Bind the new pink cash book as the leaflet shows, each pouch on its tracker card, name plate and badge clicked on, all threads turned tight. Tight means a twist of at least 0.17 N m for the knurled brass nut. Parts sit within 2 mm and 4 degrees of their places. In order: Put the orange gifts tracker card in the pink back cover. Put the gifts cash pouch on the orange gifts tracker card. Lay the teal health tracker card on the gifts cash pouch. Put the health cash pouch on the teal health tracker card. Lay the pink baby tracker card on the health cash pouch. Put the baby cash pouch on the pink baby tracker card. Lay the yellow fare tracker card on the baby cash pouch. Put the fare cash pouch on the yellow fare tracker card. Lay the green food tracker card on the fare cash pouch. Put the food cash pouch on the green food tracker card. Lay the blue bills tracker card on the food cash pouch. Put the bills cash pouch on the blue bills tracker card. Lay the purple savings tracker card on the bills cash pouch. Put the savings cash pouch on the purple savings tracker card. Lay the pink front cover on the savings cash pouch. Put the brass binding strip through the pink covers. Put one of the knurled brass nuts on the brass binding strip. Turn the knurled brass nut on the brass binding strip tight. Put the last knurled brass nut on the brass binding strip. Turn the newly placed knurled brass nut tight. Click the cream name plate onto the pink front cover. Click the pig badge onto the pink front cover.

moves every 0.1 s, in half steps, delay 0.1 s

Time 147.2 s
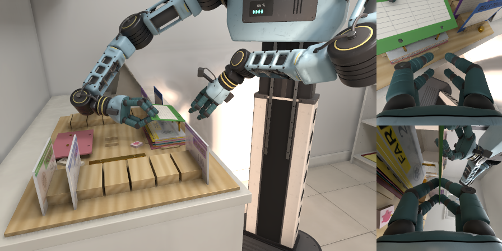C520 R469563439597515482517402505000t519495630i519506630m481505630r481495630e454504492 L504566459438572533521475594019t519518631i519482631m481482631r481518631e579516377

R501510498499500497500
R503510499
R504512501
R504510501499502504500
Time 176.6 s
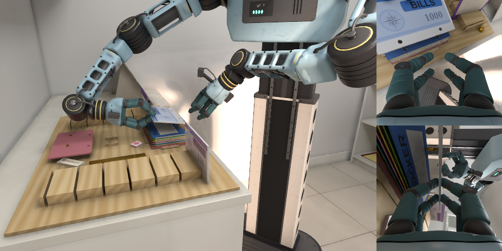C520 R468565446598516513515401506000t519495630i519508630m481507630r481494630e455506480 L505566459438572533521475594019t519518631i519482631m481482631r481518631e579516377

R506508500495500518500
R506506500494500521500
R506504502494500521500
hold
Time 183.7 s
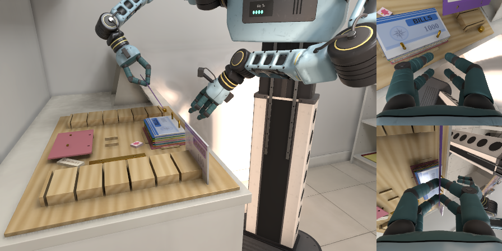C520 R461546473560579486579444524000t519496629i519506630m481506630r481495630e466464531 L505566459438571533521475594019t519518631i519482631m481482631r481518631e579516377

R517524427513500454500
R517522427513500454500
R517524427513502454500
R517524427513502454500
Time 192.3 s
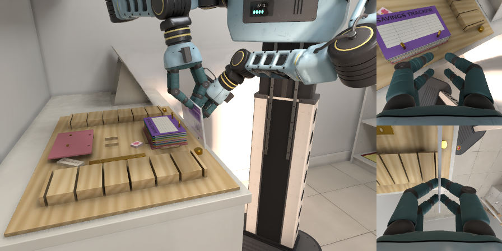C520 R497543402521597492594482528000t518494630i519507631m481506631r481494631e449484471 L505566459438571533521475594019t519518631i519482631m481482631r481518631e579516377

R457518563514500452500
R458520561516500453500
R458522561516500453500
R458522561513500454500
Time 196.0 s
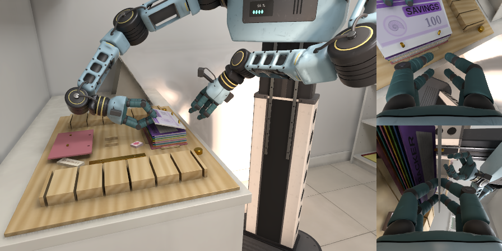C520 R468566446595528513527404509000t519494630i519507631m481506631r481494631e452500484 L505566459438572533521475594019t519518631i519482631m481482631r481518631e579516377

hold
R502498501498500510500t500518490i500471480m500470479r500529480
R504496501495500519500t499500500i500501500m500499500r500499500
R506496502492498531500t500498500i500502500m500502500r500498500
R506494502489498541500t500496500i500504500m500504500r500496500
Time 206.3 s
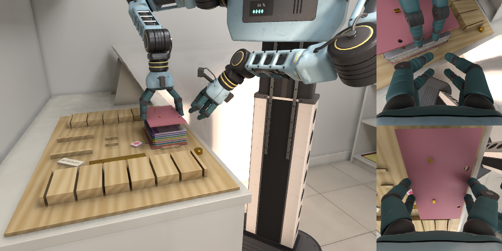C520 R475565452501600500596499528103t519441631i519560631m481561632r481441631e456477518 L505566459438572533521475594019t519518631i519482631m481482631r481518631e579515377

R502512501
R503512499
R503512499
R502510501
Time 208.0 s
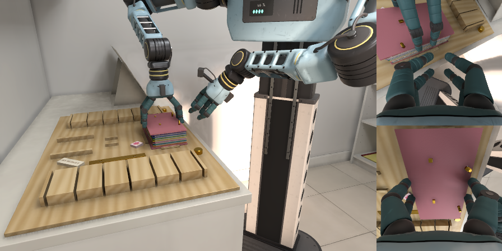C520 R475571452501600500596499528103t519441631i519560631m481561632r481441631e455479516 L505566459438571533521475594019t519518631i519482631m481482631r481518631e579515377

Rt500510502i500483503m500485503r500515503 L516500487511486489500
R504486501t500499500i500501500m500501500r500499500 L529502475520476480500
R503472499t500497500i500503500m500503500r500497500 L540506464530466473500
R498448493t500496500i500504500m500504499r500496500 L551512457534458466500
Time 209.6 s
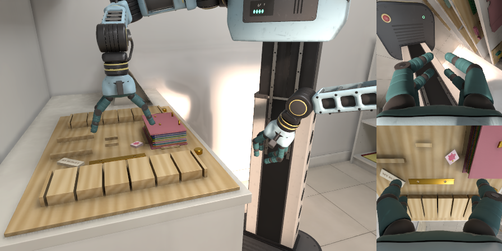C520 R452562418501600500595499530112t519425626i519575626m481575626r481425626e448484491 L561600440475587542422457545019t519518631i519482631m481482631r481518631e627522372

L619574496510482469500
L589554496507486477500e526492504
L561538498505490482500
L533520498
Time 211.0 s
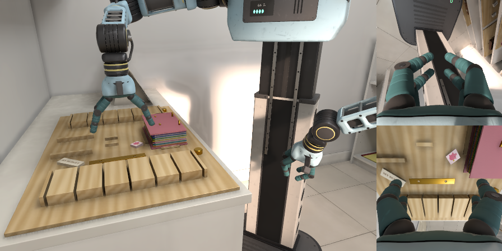C520 R452562418500600500595500530112t519425626i519575625m481575626r481425626e448484490 L582613439488588545410471532019t519518631i519482631m481482631r481518631e636520374

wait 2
Rt500501501i500499501m500498501r500501501
Rt500504503i500496503m500496503r500504503
Rt500507504i500493504m500493504r500507504
Rt500508504i500492504m500492504r500508504
Ri500494503m500494503r500506503
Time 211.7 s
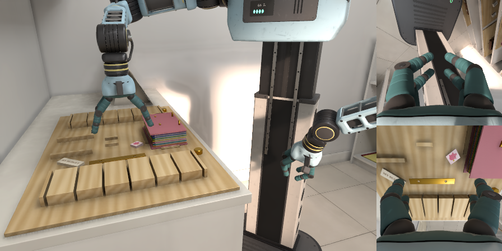C520 R452562418500600500595500530112t519430629i519571628m481571629r481429629e448484490 L582613439488588545410471532019t519518631i519482631m481482631r481518631e636520374

hold
hold
hold
R502500501t500506500i500492500m500493500r500507500
R500502500t500513500i500487500m500488500r500513500
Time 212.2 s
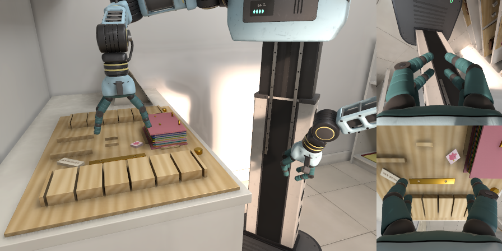C520 R452562418500600500595500530112t519435631i519565631m481565631r481435631e448484490 L582613439488588545410471532019t519518631i519482631m481482631r481518631e636520374

R501506498t500513500i500487500m500488500r500512500
R499512497t500512500i500488500m500489500r500512500
R500516496t500512498i500487498m500488500r500511500
R498520495500498500500t500512493i500487493m500488497r500512496
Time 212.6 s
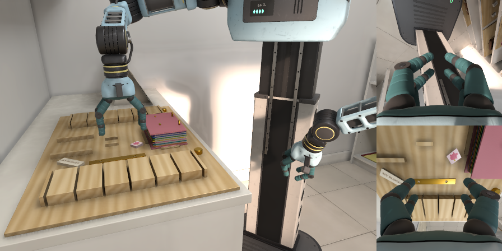C520 R452563417500600500596500530086t519449631i519551631m481553631r481448631e448485490 L582613439488588545410471532019t519518631i519482631m481482631r481518631e636520374

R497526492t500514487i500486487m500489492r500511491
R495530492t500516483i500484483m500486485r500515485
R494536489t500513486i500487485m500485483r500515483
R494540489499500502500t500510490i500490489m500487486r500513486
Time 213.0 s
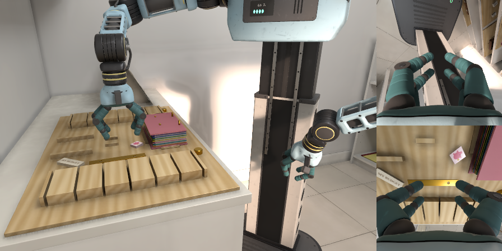C520 R451569415501600500595499531044t519470614i519531615m481534619r481466619e448487487 L582613439488588545410471532019t519518631i519482631m481482631r481518631e636520374

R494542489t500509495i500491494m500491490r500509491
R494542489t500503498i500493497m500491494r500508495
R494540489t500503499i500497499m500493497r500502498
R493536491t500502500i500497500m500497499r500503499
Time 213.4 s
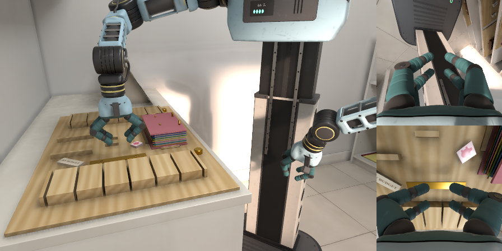C520 R449576413500600500595500531029t519477609i519523610m481523610r481476610e449490483 L582613439488588545410471532019t519518631i519482631m481482631r481518631e636520374

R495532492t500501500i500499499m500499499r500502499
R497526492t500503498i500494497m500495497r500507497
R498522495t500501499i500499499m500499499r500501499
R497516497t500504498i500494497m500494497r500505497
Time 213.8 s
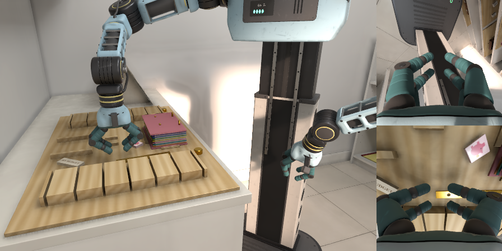C520 R448581412500600500595500531024t519479608i519520608m481520608r481479608e449492481 L582613439488588545410471532019t519518631i519482631m481482631r481518631e636520374

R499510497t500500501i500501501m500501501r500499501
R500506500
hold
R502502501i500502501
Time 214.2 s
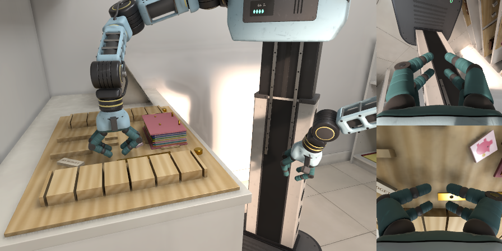C520 R448583411500600500595500531023t519480609i519520609m481520608r481480609e450493480 L582613439488588545410471532019t519518631i519482631m481482631r481518631e636520374

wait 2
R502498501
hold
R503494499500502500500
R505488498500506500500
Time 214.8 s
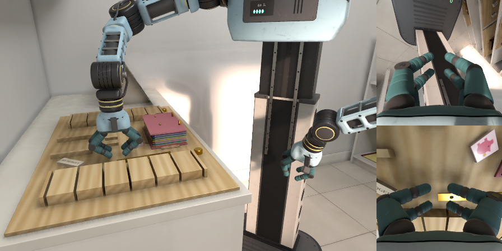C520 R448583411500600500595500531024t519480609i519520609m481520609r481479609e450493480 L582613439488588545410471532019t519518631i519482631m481482631r481518631e636520374

R509474493501514498500
R514460490501522496500
R517454489501526496500
R514460490501524498500
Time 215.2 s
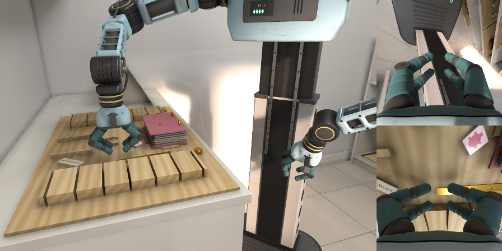C520 R449579410501600500597499522024t519480609i519521609m481521609r481479609e449492480 L582613439488588545410471532019t519518631i519482631m481482631r481518631e636520374

R511474494501516498500
R506486496
hold
R502496501500502500500
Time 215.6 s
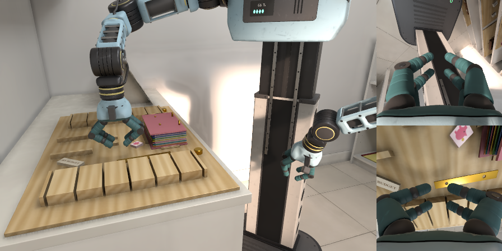C520 R451575409502600501599498513024t519480609i519521609m481521609r481479609e449491480 L582613439488588545410471532019t519518631i519482631m481482631r481518631e636520374

hold
hold
Rt500499501m500501501
Rt500490508i500509508m500509508r500491508
Rt500470516i500534517m500534517r500466517
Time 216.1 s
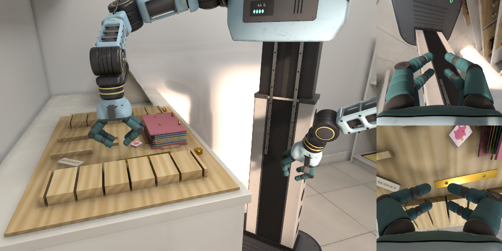C520 R451574409502600501599498513025t519479610i519521609m481521609r481479609e449491480 L582613439488588545410471532019t519518631i519482631m481482631r481518631e636520374

Rt500450514i500560511m500559511r500440511
Rt500438497i500563498m500563498r500437498
Ri500544490m500544490r500456490
hold
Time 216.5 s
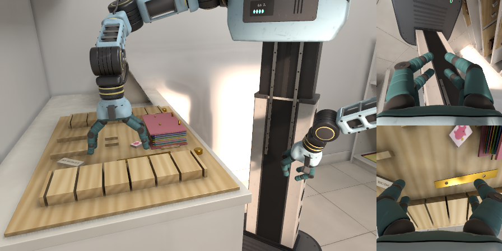C520 R451574409502600501599498513112t519414619i519584620m481584620r481416620e449491480 L582613439488588545410471532019t519518631i519482631m481482631r481518631e636520374

Rt500492493i500511492m500511492r500490492
Rm500507495
Rt500498498
R506500496498508499500i500502498
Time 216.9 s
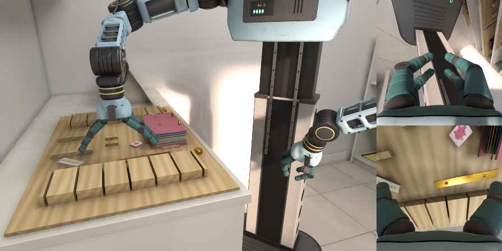C520 R451574409502600501599498513112t519409615i519593614m481594614r481410616e449491480 L582613439488588545410471532019t519518631i519482631m481482631r481518631e636520374

R514500492497520497500
R526500482496542494500e501502485
R537500471495564492500
R552500460494588489500
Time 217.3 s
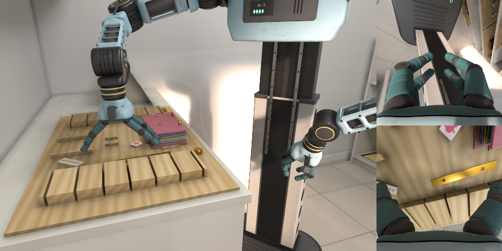C520 R454575406505600498600495493112t519406613i519592614m481595613r481410616e449491478 L582613439488588545410471532019t519518631i519482631m481482631r481518631e636520374

R563500451492608486500
R570500445491620484500
R572502446489622483500
R559500456490602486500
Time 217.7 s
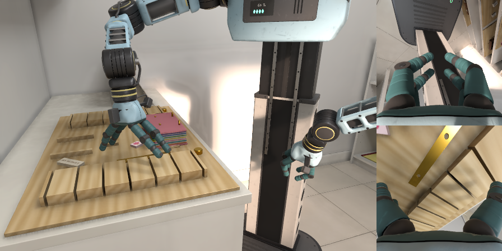C520 R465575397508599489574487435112t519406613i519592614m481595613r481410616e451495475 L582613439488588545410471532019t519518631i519482631m481482631r481518631e636520374

R546500468494578489500
R536498473494556493500e515534495
R530500477494544493500e534580511
R523498483495536496500e555614523
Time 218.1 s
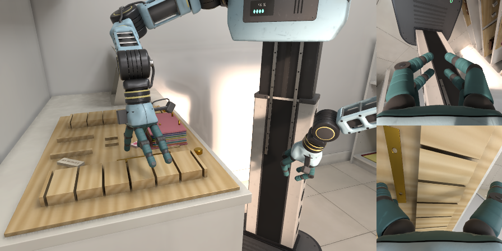C520 R471575392508598483546481413112t519406613i519592614m481595613r481410616e452498473 L582613439488588545410471532019t519518631i519482631m481482631r481518631e636520374

R511500494497528497500e559608525
R502502501498518499500e543568516
hold
hold
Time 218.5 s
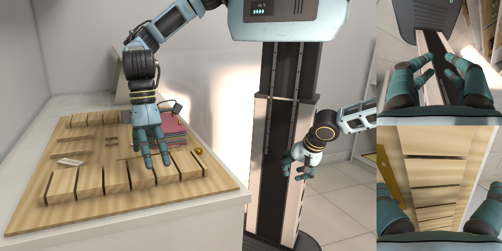C520 R473575390507598480531479407112t519406613i519592614m481595613r481410616e461515477 L582613439488588545410471532019t519518631i519482631m481482631r481518631e636520374

hold
R501498503500500500500
hold
R503502503500502500500
R504506501
R504510501500502500500e509512499
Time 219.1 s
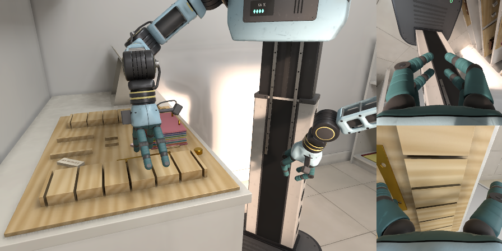C520 R473575390507598480531479407112t519406613i519592614m481595613r481410616e461515477 L582613439488588545410471532019t519518631i519482631m481482631r481518631e636520374

R504510501500502500500
R502512501
R502512501
R502512501
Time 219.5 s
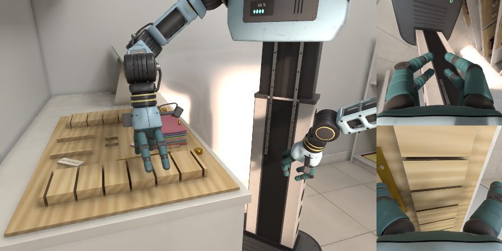C520 R473577390507598480530479407112t519406613i519592614m481595613r481410616e462517477 L582613439488588545410471532019t519518631i519482631m481482631r481518631e636520374

R502512501
R501512503
R501512503
R501512503
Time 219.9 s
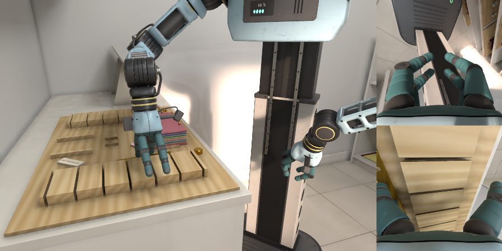C520 R474580390507598480530479407112t519406613i519592614m481595613r481410616e463517477 L582613438488588545410471532019t519518631i519482631m481482631r481518631e636520374

R502510501
Rr500495496
R502498501r500495496
R499496502r500495496
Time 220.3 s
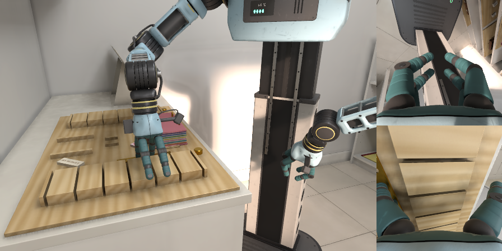C520 R474581390506598481530480407112t519406613i519592614m481595613r481408615e463518477 L582613439488588545410471532019t519518631i519482631m481482631r481518631e636520374

Rt500499499
Rr500501500
hold
Rr500502501
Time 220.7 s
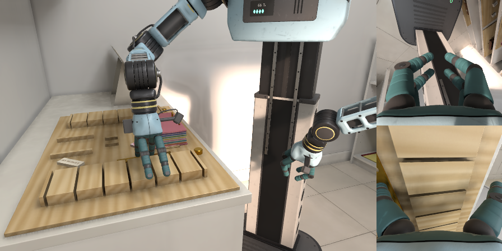C520 R473581390507598480530479407112t519406613i519592614m481595613r481405612e463517477 L582613439488588545410471532019t519518631i519482631m481482631r481518631e636520374

R502500501r500499499
R502502501
R502506501r500496496
R502506501r500497497
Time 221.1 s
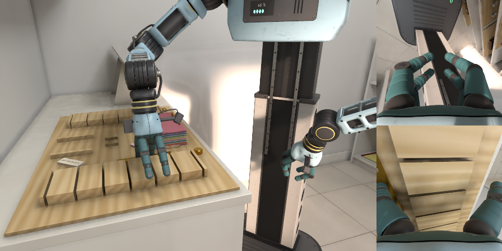C520 R474581390506598480530479407112t519406613i519592614m481595613r481407614e463517477 L582613439488588545410471532019t519518631i519482631m481482631r481518631e636520374

R501508503r500497497
hold
R497504503r500497497
R485504505r500497497
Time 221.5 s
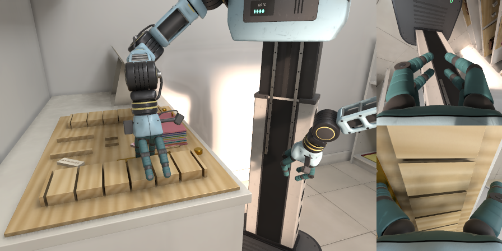C520 R474581390506598481530480407112t519406613i519592614m481595613r481406613e463518476 L582613439488588545410471532019t519518631i519482631m481482631r481518631e636520374

R474504507
R462504509r500497497
R457504511
R453504510
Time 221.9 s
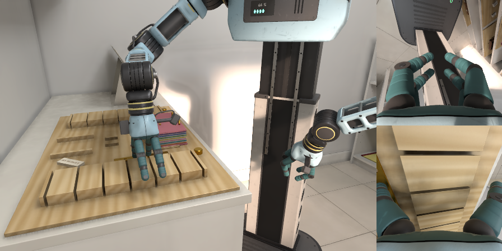C520 R470581391506598481530480407112t519406613i519592614m481595613r481405612e463517477 L582613439488588545410471532019t519518631i519482631m481482631r481518631e636520374

R453504510
R453504512
R453504512
R458504510r500499499
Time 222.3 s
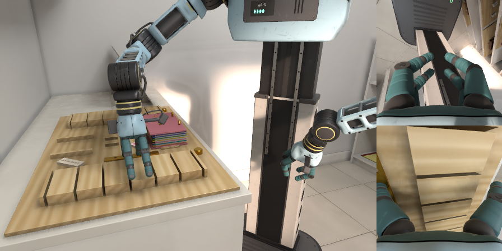C520 R462581393506598481529480406112t519406613i519592614m481595613r481405612e461515479 L582613438488588545410471532019t519518631i519482631m481482631r481518631e636520374

R467504507
R481504506
hold
hold
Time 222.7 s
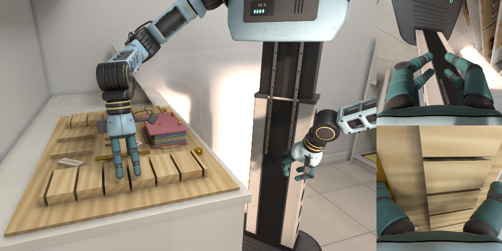C520 R457582394506598482529480406112t519406613i519592614m481595613r481404611e460514479 L582613439488588545410471532019t519518631i519482631m481482631r481518631e636520374

Rr500501500
Rr500501501
R499498502500500500500t499499499
R499492502498496499500t499499499
R499484504496488500500
R496480509497468501500
